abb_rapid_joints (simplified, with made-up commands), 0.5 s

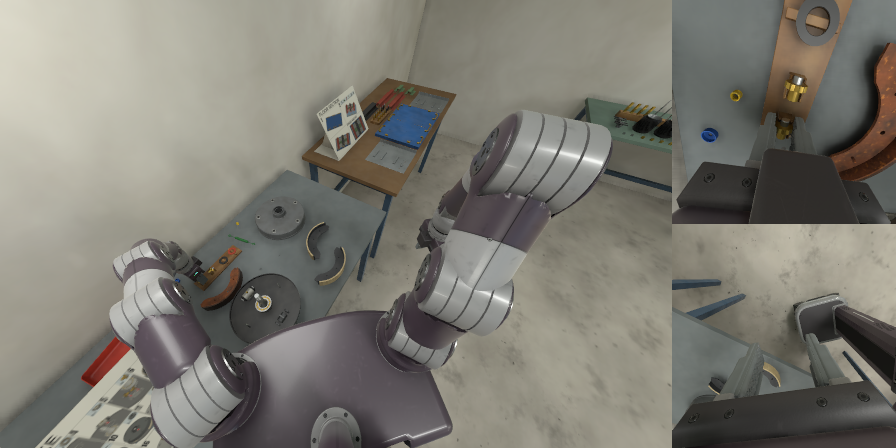R joints 40 7 15 132 0 26 -126, 262 -360 311, 0 0 -100, -100 8 0, 54. L joints 29 78 18 47 0 37 -71, 501 432 34, 0 0 -100, -66 -75 0, 22. Torso joints 906. Base. Camera 13 -18 913, 57 -15 -81, -25 -97 0
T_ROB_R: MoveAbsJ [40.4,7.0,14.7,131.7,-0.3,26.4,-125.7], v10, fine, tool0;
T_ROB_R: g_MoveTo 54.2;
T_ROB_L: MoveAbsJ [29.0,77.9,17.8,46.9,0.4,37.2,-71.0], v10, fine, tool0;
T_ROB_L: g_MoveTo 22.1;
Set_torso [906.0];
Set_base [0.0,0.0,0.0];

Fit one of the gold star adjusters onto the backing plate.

T_ROB_L: MoveAbsJ [29.0,73.7,18.9,50.0,0.5,37.2,-71.0], v40, fine, tool0;
T_ROB_L: g_MoveTo 8.3;
Set_base [0.1,-0.1,0.0];
